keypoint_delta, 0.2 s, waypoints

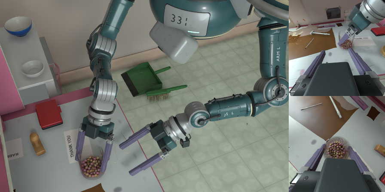R -142 818 494, -21 87 -44, -90 0 43, 74. L -30 783 486, -81 50 -30, -35 0 94, 80. Camera 869, 1 73 68, 100 -2 0

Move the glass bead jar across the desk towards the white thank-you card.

R497501499507502501497502503 L499500501501501499502501499
